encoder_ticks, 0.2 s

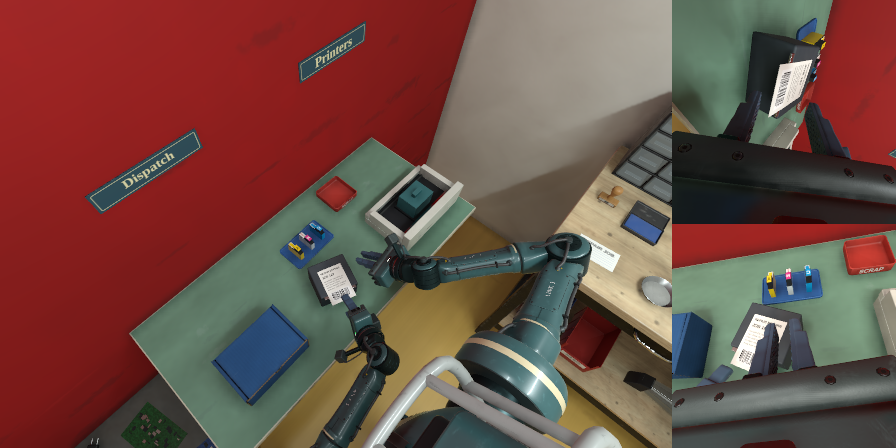R joints 21 85 -46 132 17 -42 -109, 455 -319 191, 81 9 -58, 11 -99 1, 14. L joints 28 -11 -77 87 -26 -72 -27, 411 -212 108, 80 -33 -50, 47 -18 86, 51. Torso joints 501. Base. Camera 192 82 1141, 35 -39 -85, -73 -68 0
2292,3018,1527,3551,2244,1567,802,14,2369,1921,1169,3033,1750,1233,1742,51,501,0,0,2048

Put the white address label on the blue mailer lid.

2292,3018,1527,3551,2244,1567,802,14,2373,1915,1173,3019,1753,1241,1743,51,501,0,0,2048
